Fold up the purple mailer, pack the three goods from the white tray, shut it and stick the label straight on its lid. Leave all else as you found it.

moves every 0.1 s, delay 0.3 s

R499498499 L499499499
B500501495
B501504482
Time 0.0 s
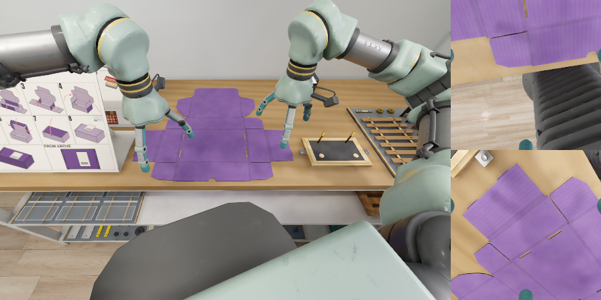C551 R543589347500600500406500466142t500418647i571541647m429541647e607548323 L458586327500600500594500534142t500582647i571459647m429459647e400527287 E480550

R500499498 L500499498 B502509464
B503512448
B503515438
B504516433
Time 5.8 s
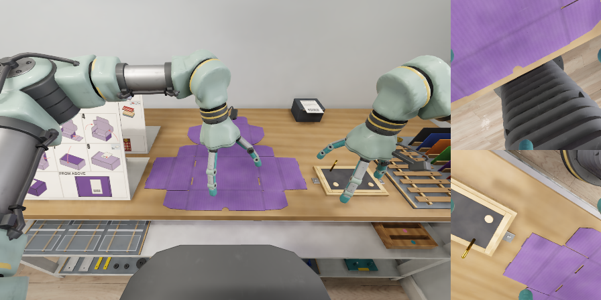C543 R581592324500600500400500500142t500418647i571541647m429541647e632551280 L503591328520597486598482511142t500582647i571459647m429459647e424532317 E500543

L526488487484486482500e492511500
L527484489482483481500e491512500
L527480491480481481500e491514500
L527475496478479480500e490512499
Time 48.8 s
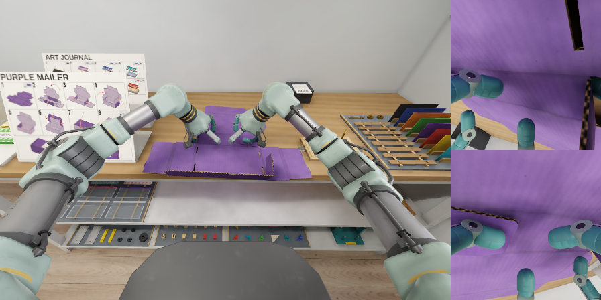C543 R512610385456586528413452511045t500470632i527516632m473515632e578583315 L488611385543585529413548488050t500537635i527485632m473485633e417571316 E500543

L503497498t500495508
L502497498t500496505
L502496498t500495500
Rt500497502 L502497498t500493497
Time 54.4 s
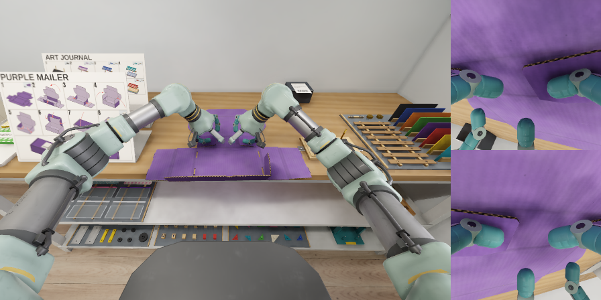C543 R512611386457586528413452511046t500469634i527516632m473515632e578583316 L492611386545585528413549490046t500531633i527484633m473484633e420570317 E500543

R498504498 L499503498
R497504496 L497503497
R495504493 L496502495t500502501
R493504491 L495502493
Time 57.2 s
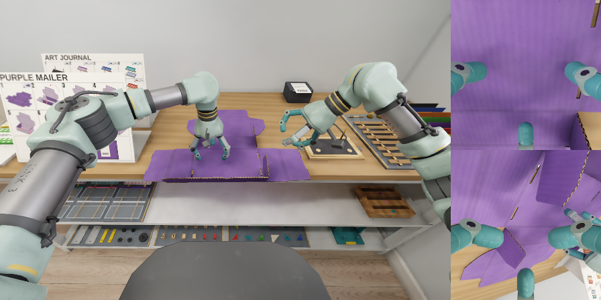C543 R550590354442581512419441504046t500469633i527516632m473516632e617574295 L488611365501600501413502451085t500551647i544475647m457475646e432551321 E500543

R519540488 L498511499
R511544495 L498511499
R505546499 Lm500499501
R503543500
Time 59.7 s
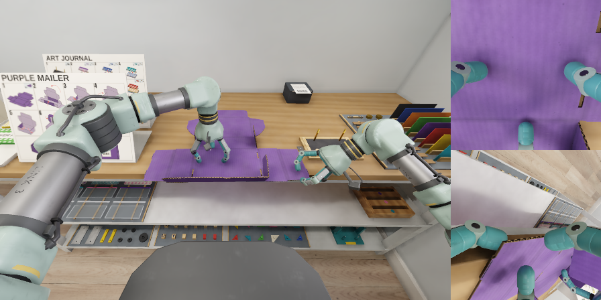C543 R561616342433574499426433499037t500473633i523513632m477513632e625590279 L489614366501600500414501449084t500550647i544475647m457475646e433553322 E500543

R492470507i496497500m504497500 Lm498496501
R490472512i496497500m504497500 Li502496501
R489476514i496497500m504497500 Li502496500
R490481514i496498500m504498500
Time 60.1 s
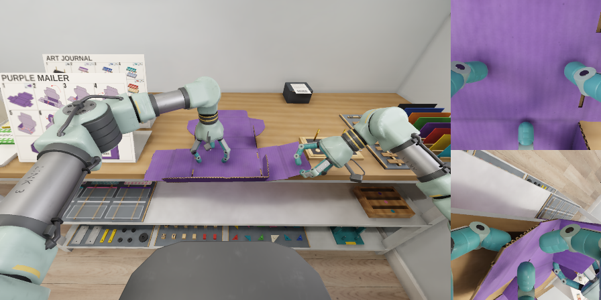C543 R560607343433574500426433499030t500475633i519511632m481511632e625586281 L488614366501600500414501449084t500550647i544475647m457475646e433553323 E500543

R491486512t500501500i496498500m504498500 Lm497495501
R494491508i496498500m504498500
Ri496498500m504498500
R499498502i496498500m504498500 Lt500500499
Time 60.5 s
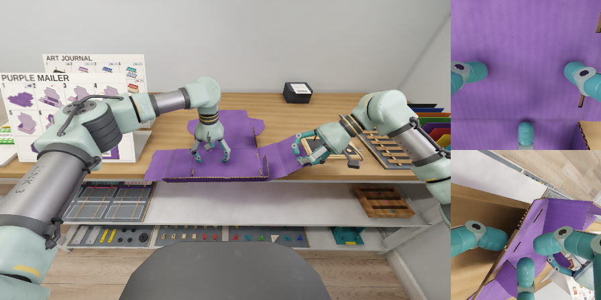C543 R557599348433574499426433499023t500473633i513508632m487508632e622581289 L488614366500600501414501449084t500550647i544475646m457475646e433553323 E500543

Ri496498500m504498500
R497498500500500495500i496497500m504497500
R492496500500500488500t500494501i496497500m504497500 Lt500500501i501496502
R488493500500500481500i496497500m504497500e488482520 Lm496495501
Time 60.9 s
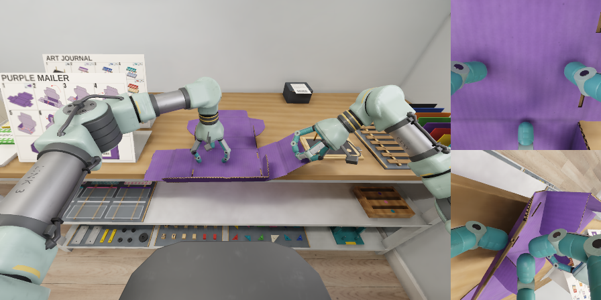C543 R556598349433574499426433499017t500473633i509506632m491506633e621580290 L488614366500600501414501449084t500550646i544475646m457475646e433553323 E500543

R486493500500500478500t500499500i496498497m504498497
R484494500500500477500t500508496i490495490m510495490
R482495500500500477500t500515493i484492484m516492484
R479496500501500477500t500514493i483492483m518493483 Lt500501500m496494501
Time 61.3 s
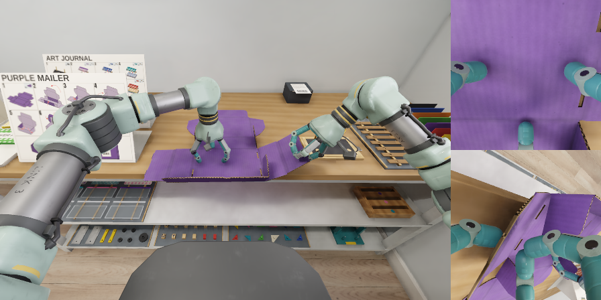C543 R554597349445583499417445499015t500467634i507503634m493502634e619577293 L488614366501600501414501450084t500550646i544475646m457475647e432553322 E500543

R477497500501500477500i484494487m516496487 Lm495494501
R475500500500500477500t500509496i480493486m521495486
R473504500500500477500t500509497
R469505500499500479500i479493486
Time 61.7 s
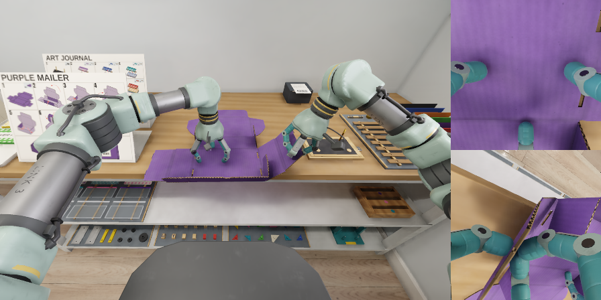C543 R549596349471596500404471499006t500479628i505498629m495496629e613567302 L488614366501600501414501450084t500550647i544475646m457475647e433553322 E500543

R466502500500500481500t500510496i478493483m523494483
R464496500500500485500t500511496
R463489500500500490500i478492481 Li501495501
R462486500499500495500t500509497i480493483m521494483e458482515
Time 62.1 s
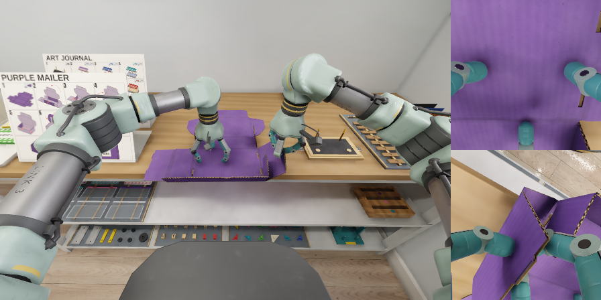C543 R540596349498600500400498499005t500480629i504497632m495496632e601556312 L488614366501600501414501450084t500550646i544475646m457475647e433553323 E500543

R460489500t500506498i483494486m518495486 Lm495494501
R466494500500500500500t500503500i486496490m515497490
R479498500t500500501i489498494m511499493 Lt500502501m494494501
Rt500500501i490498495m510500494
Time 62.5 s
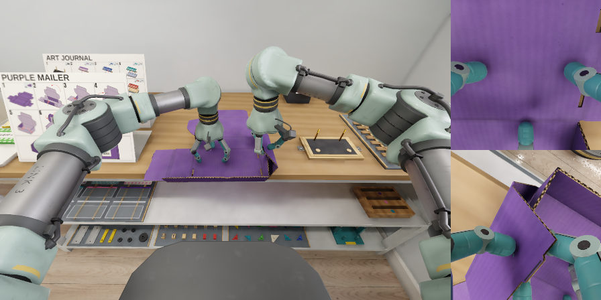C543 R526592349511599500401511499004t500480630i505499634m495498634e582545319 L489614366501600501414501450084t500550646i544475646m457475647e433553323 E500543

hold
R500500500 Lm494494500
Lt500503500
R504499500t500499500i493499494m507499494 Li502496501
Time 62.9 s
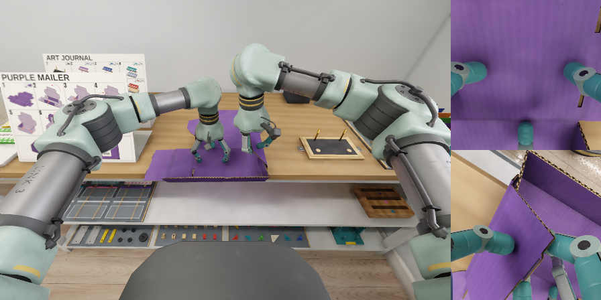C543 R521592349511599500401511499005t500479631i505499635m494498635e578544320 L489614366501600501414501450084t500550647i544474646m457475647e433553322 E500543

R513497500500500502500t500495502i505506498m495506497
R522496500500500504500t500491502i517513499m485512500 Li502496502
R527495500499500505500t500491502i520515499m482514499
R527495500499500505500t500492501i518511499m483513499 Lm495496501
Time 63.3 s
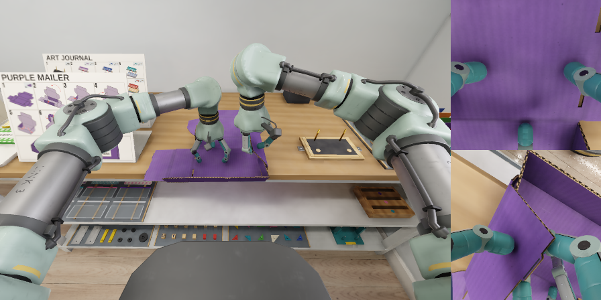C543 R522592349510599500401510499006t500479630i505499634m494498635e578544320 L489614366501600500414501450085t500550647i544474646m456474646e433553322 E500543

R526494500500500505500t500495501i510506499 Lt500503500
R524489500500500504500e524504490 Li502496501m497497501
R521480500500500504500t500501500 Lt500503500
R513470501500498503500t500502499
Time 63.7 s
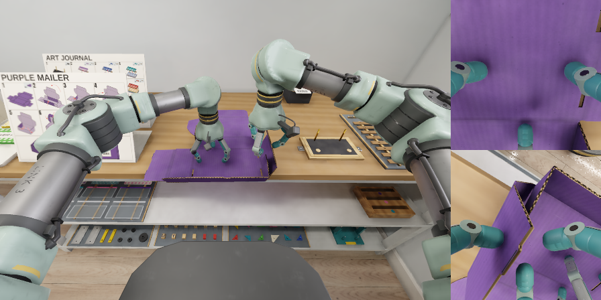C543 R531590349505600500400505499042t500468633i524514633m476513633e587545317 L489614366501600500414501450086t500550647i544475647m455473646e433553322 E500543

R502461503500496501500 Lm498498501
R489460505500491500500 Li502495501
R479464507500486499500e474470506
R479475507500486500500e476479506
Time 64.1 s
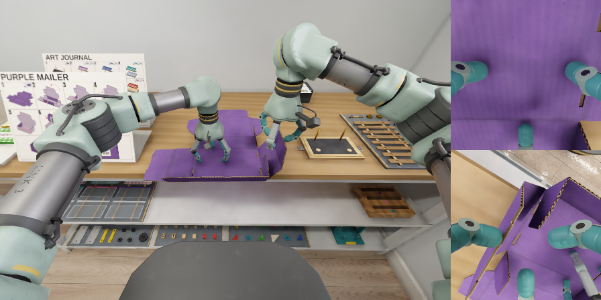C543 R537582349500600500400500498047t500468633i527515632m473516632e595544314 L489614366501600501414501450087t500551646i544475647m455474647e433553322 E500543

R486486504500491500500 Lt500501501m499498501
Lm499499501
Li502495501
Lt500501500
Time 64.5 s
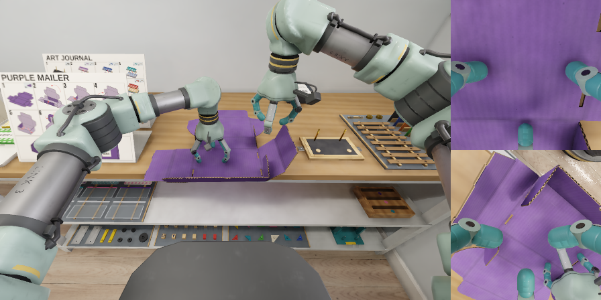C543 R531571351500600500401500483047t500468632i527515632m473516632e588534315 L489614366501600501414502450087t500551646i544475647m455473647e433553322 E500543

Lt500498500i497500500m503502500
Lt500494499i492504499m508505499
Lt500492499i490506499m510506499
R500500500 Li490505499
R500500500 Lt500494500i492504500m507504500
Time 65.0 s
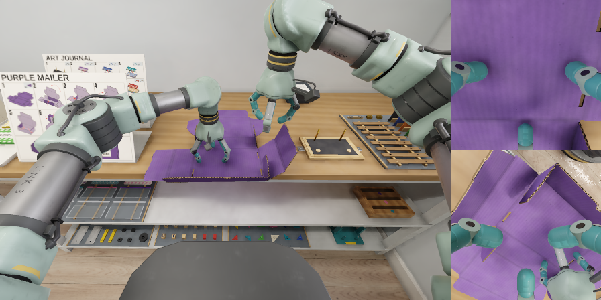C543 R531570351500600500402500482047t500468632i527515632m473516632e587532315 L489614366501600501413501450086t500551647i544475646m455473647e433553322 E500543

R500500500 Lt500497500i495502500m504502500
Lt500498500i499500501m503502501
Lt500499500i500499501m502501501
Li501499501m501501501
R498500501500499500500t500499502i504503505m496502505 L498507498t500494501i495503501m505503501
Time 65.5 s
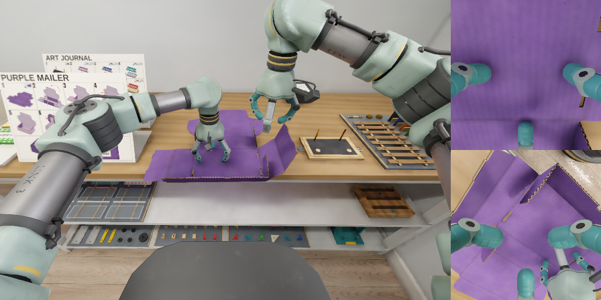C543 R531571351500600500402500482047t500468632i527515632m473516632e587533315 L489614366500600501414500450080t500549646i540477645m458475646e433553322 E500543

R490503504500496500500t500494510i508505513m492505513 L498489497t500486499i485508499m515509499
R480506507500493500500t500481513i518510513m483510513 L498468496t500478496i474515494m526516494
R473507509500491499500t500475510i522513508m478513508 L499446496t500474492i469518486m532519488
R472507508500490500500t500472505i524514503m476514503 L497437492t500482492m522513490
R473507508500490500500t500477501i519511500m480511500 L489447479502500498500t500513499i516491500m485492499
R473508509500490500500t500485500 L480462466503500497500t500516498i518490498m484491496
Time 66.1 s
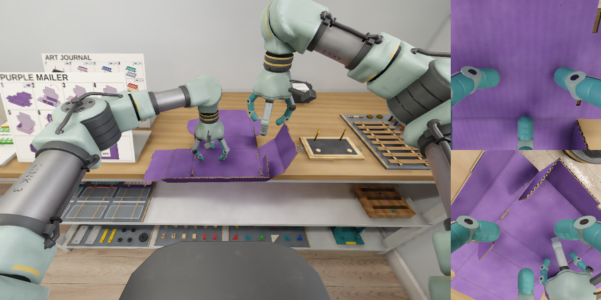C543 R528572352500600500402500478067t500460642i537521644m463521644e584534315 L488611365500600500414500450051t500535645i528484644m471483645e433550321 E500543

R474508509500491500500m495503500 L474480459504500496500t500512497
R482505505i502501500 L481491470t500500494m495497496
L491498485t500495495i498501496m501500498
R500499499 Lt500497496i500499499m500500499
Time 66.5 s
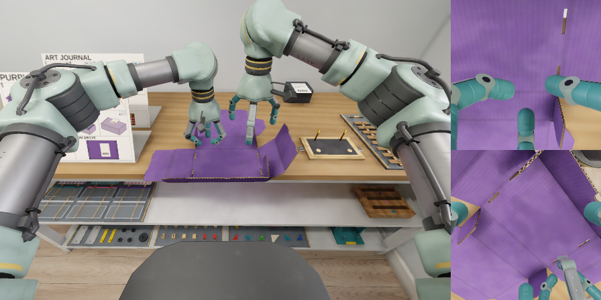C543 R517576356500600499406500465128t500428647i562536647m438536646e571537320 L484591357502600503414503450045t500534639i525486636m475486636e421535317 E500543

L502500499t500499498m500500499
Li502499501
hold
hold
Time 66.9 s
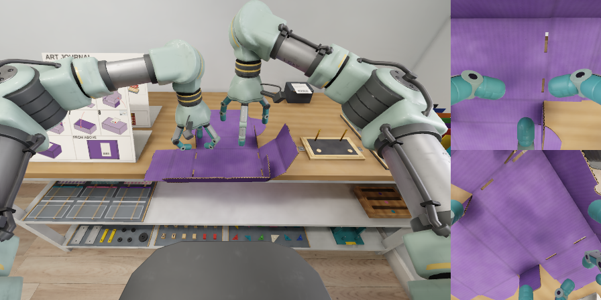C543 R514577357500600499408500461130t500427647i563537647m437537647e570538320 L481590352504600505414506450045t500531633i526485632m474485633e417535315 E500543

R495500500500498500500 L493499488502500499500
R489502502501496500500 L485499476503499498500
R481506505501493500500 L475499462505499496500
R477510507501492500500 L469499453505500496500
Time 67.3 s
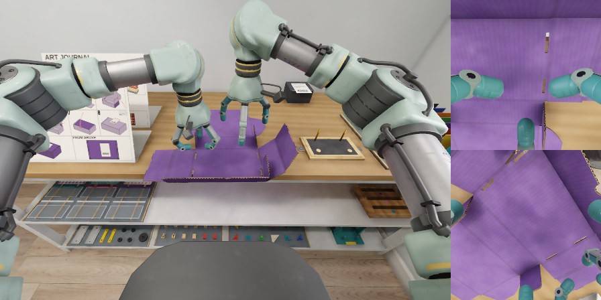C543 R514576357500600500408500462130t500427647i563537647m437537647e570538320 L481591352504600504414505450047t500532633i527484632m473484633e417535315 E500543

R478515507500492500500 L466499447506500495500
R482520506500493500500 L466500446505500495500
R489525504 L468506447505500493500
R495528501 L470515450504501491500
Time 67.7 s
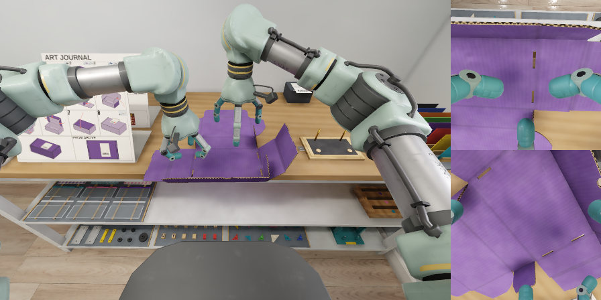C543 R509579359500600500411500455130t500427647i563537647m437537647e564540321 L474591341507599510414511450047t500532633i527484632m473484633e404535309 E500543

R498529500501499500500 L475529456504502488500
R500529499 L480541463504503485500
R501530499 L487550472502504484500
R501530499e499530499 L493554483500504485500
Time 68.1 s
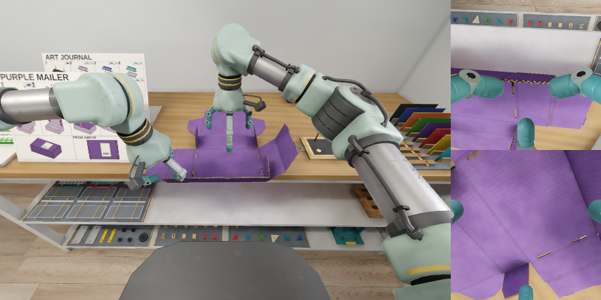C543 R504587361500600500414500450130t500427647i563537647m437537647e559548323 L462593323516597517416522451047t500532633i527484632m473484633e385539296 E500543

R501530499e499531498 L505554500504502490500
R502529499e498529498 L513549513509499495500
R502528499 L514533514511498498500
R502525499 L508515507509498499500
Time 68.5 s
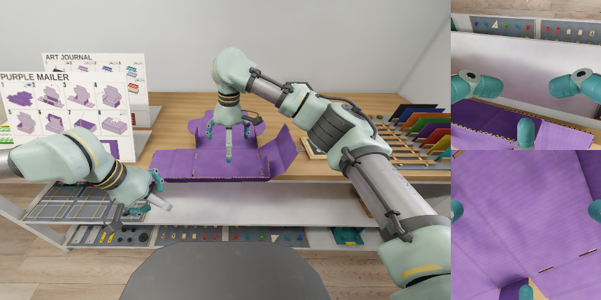C543 R503598362500600500414500449130t500427647i563537647m437537647e560557323 L457610312534592519419539455047t500532633i527484632m473484633e370557280 E500543

R501520498 L503502501506499500500
R500515498
R500511499
R501509499
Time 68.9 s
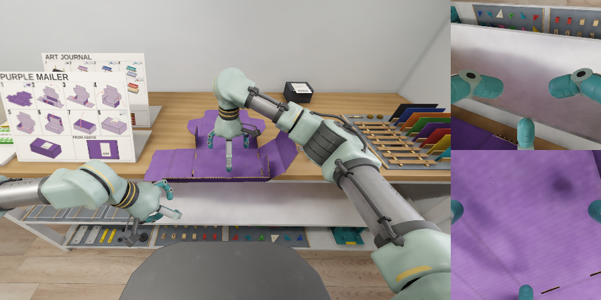C543 R504609362500600500414500449130t500427647i563537647m437537647e560566322 L460623316539588528422547459047t500532633i527484632m473484633e371568279 E500543

R501507499
R501506499
R501508498 L501499500504499500500
R501510498 L501500501506499500500
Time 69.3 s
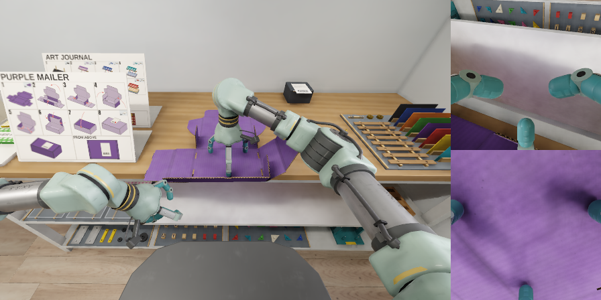C543 R503614362500600500414500449130t500427647i563537647m437537647e560570322 L461623317538587531422548460047t500532633i527484632m473484633e371569279 E500543

R501511498 L500500501506499500500
L500499501
R501511498500500499500
Rt500501500i499500501
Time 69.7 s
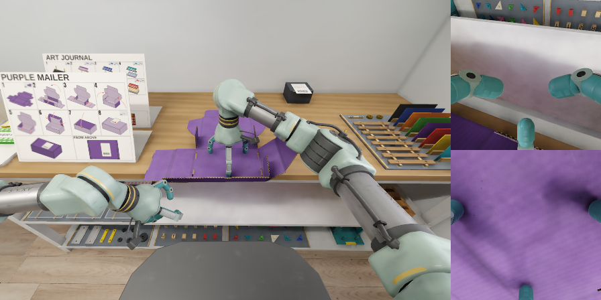C543 R503615362499600500414499449131t500427647i564537646m437537647e559571322 L461623317538586535422550462047t500532633i527484632m473484633e371570279 E500543

hold
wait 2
Rm500499500 L499494508503499501500
Rt500502501 L497489518505498503500
L498485526505498504500
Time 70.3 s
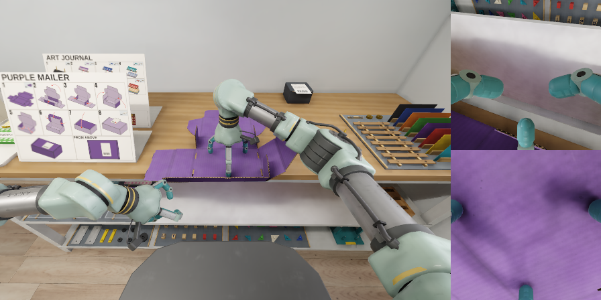C543 R503615363499600500414499449131t500426646i564536646m437537647e559571322 L460623318538585537423551462047t500532633i527484632m473484633e370570279 E500543

Ri498500501 L502483528503499505500
L508482527500499508500
Rt500503501 L514481524498498511500
Ri498500502 L520482518498497515500
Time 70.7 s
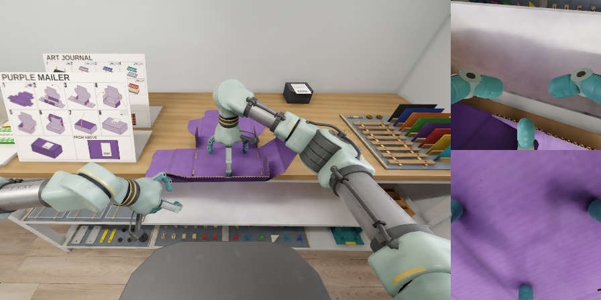C543 R503615363500600500414499449131t500426646i564536646m437536646e559571322 L459620324535584541422550463047t500532633i527484632m473485633e371569281 E500543

L524482513499496519500m499499500
L526484507502495521500
Rt500503501 L525486504504495520500
L517491501503497514500
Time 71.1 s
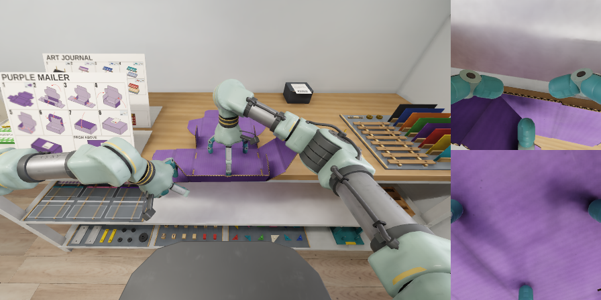C543 R503615363500600500414499449131t500426646i564536647m437537646e559570322 L464614332521589541416538460047t500532633i527484632m473485632e380563294 E500543

R501511498
Rt500504501i498500501 L502498500m500498500
hold
Ri497500500 Lm501499500
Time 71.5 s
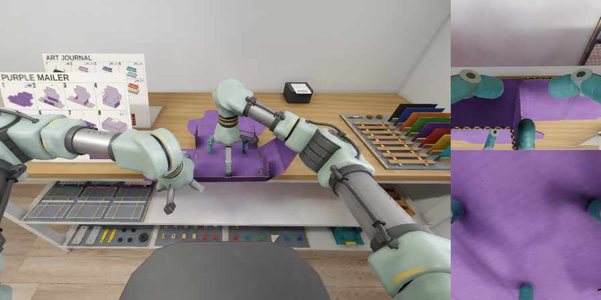C543 R503615362500600499414499449131t500427647i563537647m437537646e558570322 L470610334500590544412521457047t500532633i527484632m472485633e401550311 E500543

hold
hold
Rm500498501
L501500500
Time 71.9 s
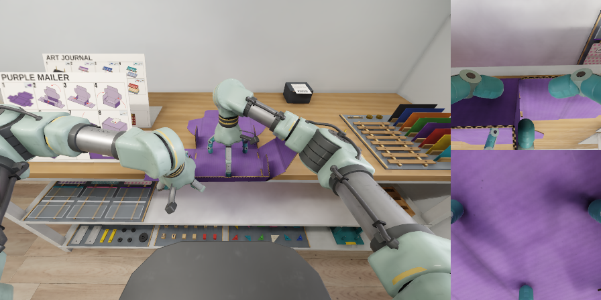C543 R503615362500600500414500449131t500427647i564537646m437537646e559570322 L471610334500590544412521457047t500532633i527484632m473484633e402549311 E500543

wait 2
Ri497499502 L507499501498500500500t500493500i493504500m507504500
L513498502496499500500t500489500i490506500m510506500e512501507
L517497503494499500500i490506500m510506500
L518498503494498500500t500498499i498501499m502500499
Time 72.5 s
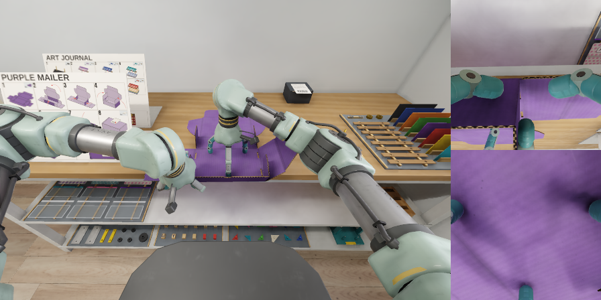C543 R503615362500600500414500449131t500427647i564537646m437537646e559570322 L471610334500590544412521457047t500532633i527484632m473484633e402549311 E500543

L518498503494499499500t500497497i494502495m506502495
Rt500504501 L519497503494499499500t500492494i488505491m512505491
Ri496499501 L519497503494499499500t500488493i484507489m517508488
L518497503494499500500t500492496i490504494m512505493
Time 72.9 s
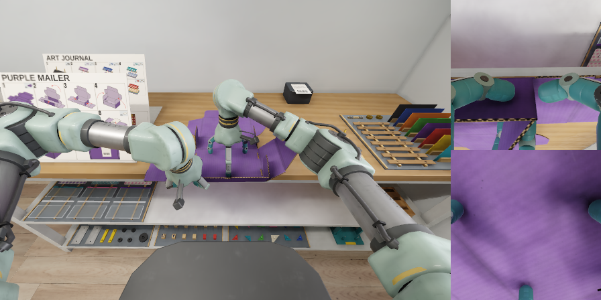C543 R503615362500600500414500449131t500427647i564537647m437537647e559571322 L475610335499592539413518455027t500522632i519491633m480490633e406549314 E500543

L512497502496499500500t500495499i494501499m507503498
Lt500494499i495499500m509501498
Rt500505500i496499501 Lm510501496
Lt500494498i495498500m512502495
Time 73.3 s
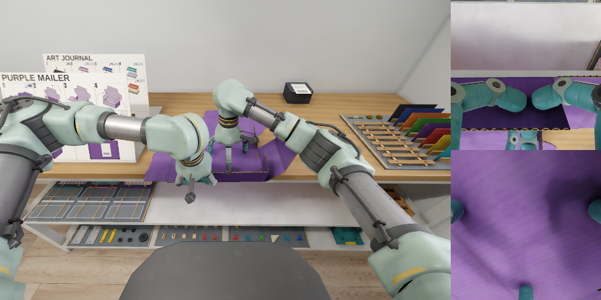C543 R503615362500600500414500449131t500427647i564537647m437537647e559571322 L481609335499595531414515452010t500515628i509498625m486496626e412548316 E500543

Lt500496500i498497502m509500498
Rt500504501 Lt500498500i501495503m507499499
Lt500500501i503494504m505498500
L503497500m503499500
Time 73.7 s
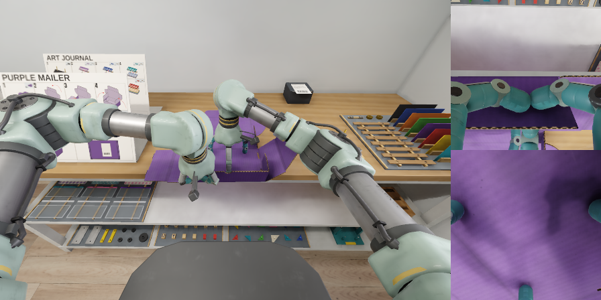C543 R503615363499600500414499449130t500427646i564537646m437536647e559571322 L483609336499595530414515451008t500513629i508500626m485496629e414547317 E500543

Ri495499502 L502481497498500500500t500502501i504495503m501498500
Rt500504502 L500462495496500500500t500506502i507494503m498495501
Rt500503502i495498502 L498451502495503501500t500509502i508494502m495494501
L496455514494506503500i507495502m494495501e499475495
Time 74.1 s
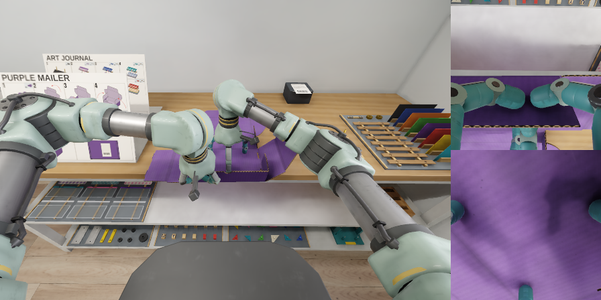C543 R503615362499600500414499449130t500428646i564537646m437536647e559571322 L483608335500596529414515451011t500514631i511495630m485495631e414547317 E500543

Rm501498501 L494473532495510504500t500504500i504497501
L493490547496512505500m498499500
Ri495498502 L492501555497514506500
L492503558498515506500
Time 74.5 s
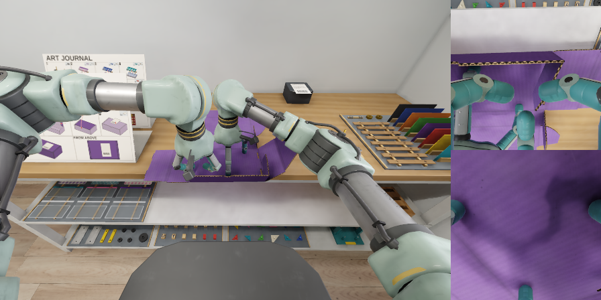C543 R503615363500600500414500449130t500428647i563537646m436536647e559570322 L482593337499597524412510455028t500523633i519489633m481489633e414536315 E500543

Rt500502500m501499501 L493503557498515506500
L493504558498515506500
L493504558498514506500e532520511
L493504557498514506500e538520511
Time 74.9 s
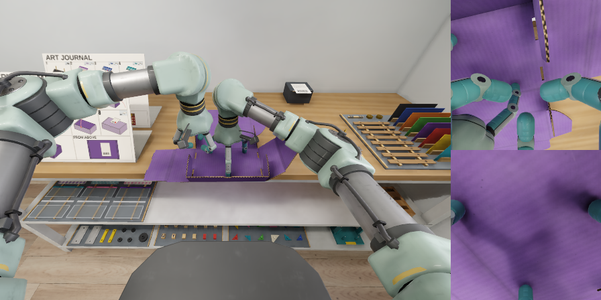C543 R503614362500600500414500449130t500428647i564537647m437536647e559570322 L480592356496598520405503470030t500523633i520488633m480488633e417540317 E500543

L493503554498514505500
L494503551498513505500
Rt500501500m501499500 L495503538499510504500
Ri494498502 L497502520
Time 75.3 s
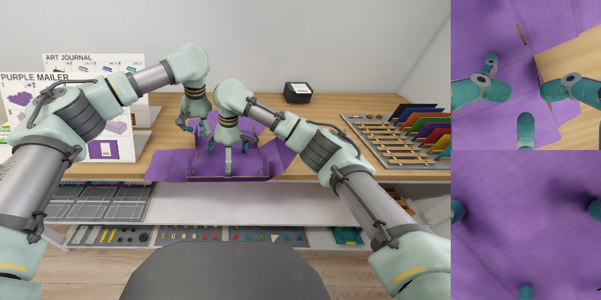C543 R503614362499600500414499449130t500428647i564537647m437536647e559570322 L477594377493598516401495488030t500523633i520488633m480488633e427546321 E500543

hold
hold
L500499500
Rt500501501
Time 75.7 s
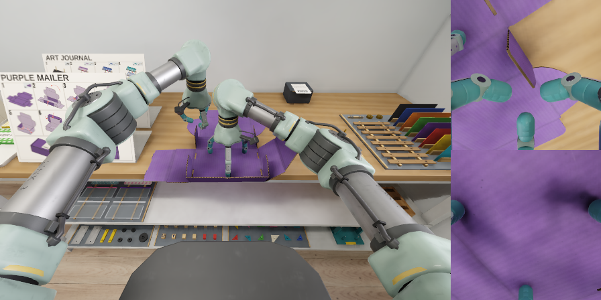C543 R503615362499600500414499449130t500428646i564537647m437536647e559570322 L475595389491598515400491499031t500523633i520488633m480488633e441549323 E500543

hold
hold
L499505500
L498515502498500499500
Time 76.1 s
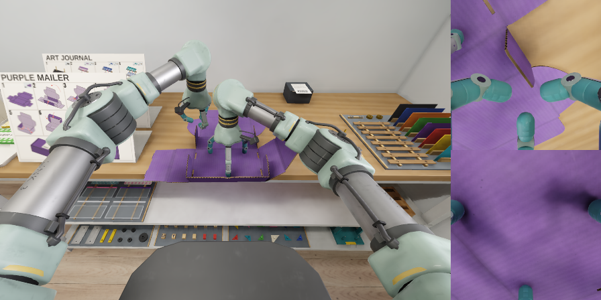C543 R503615362500600500414499449130t500427647i564537647m437536646e559570322 L475595389491598516400491499031t500523633i520488633m480488633e441549323 E500543

L497524503
L497528504497500499500
L497528504497500500500
Rt500500501i493498501 L497528504497500499500
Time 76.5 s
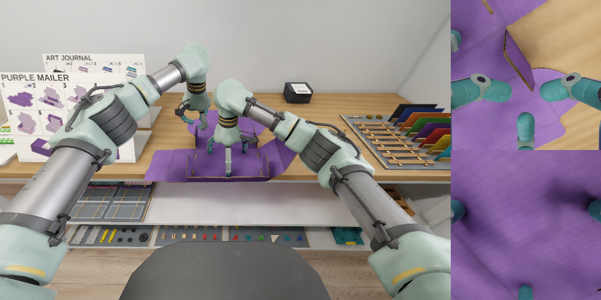C543 R503615362500600500414500449130t500427647i564536647m437536646e559570322 L475598390491599515400491499031t500523633i520488633m480488633e441550323 E500543

Rt500500501m501500501 L498521503
Rt500501500 L499512501
Rt500500499 L500503500500500500500
Ri493498502
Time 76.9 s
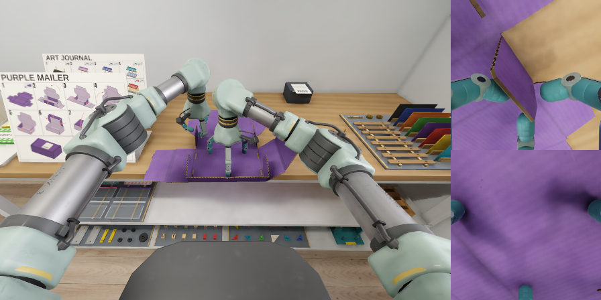C543 R503615362500600500414500449130t500427647i563536646m437536646e559570322 L474608391492599511400492499031t500523633i520488633m480488633e445555323 E500543

hold
hold
hold
Rt500500501 L499499498
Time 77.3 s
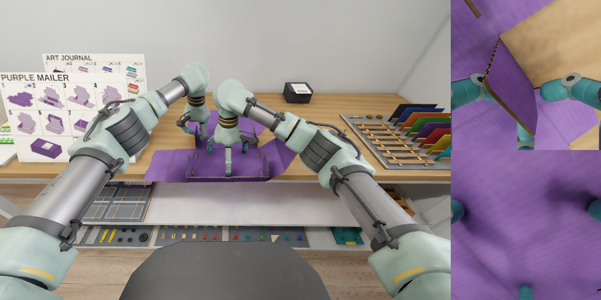C543 R503615362499600500414499449130t500427646i564537646m437536647e559571322 L474610392492599511400492499031t500523633i520488633m480488633e446557323 E500543

Ri493498503
L498499498
Rm502501500
hold
Rt500499500
hold
